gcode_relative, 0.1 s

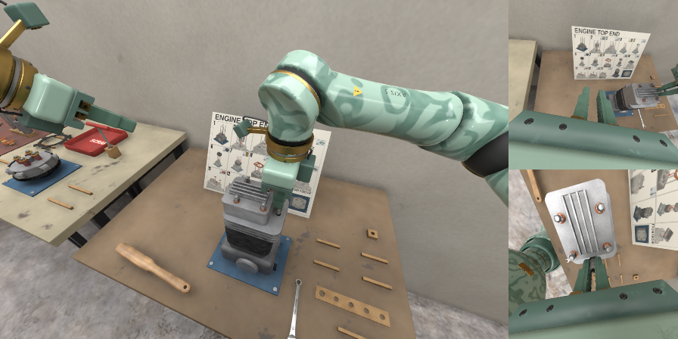R 424 -50 274, 2 0 -100, 94 -35 2, 8. L 492 236 405, 59 -40 -70, -57 -82 0, 15. Base. Head 0 41. Camera 181 0 568, 75 0 -66, 0 -100 0

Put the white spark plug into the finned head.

T1 G91 G1 X0.1 Y0.0 Z-1.4 A0.0 B0.0 C0.0 S0.0
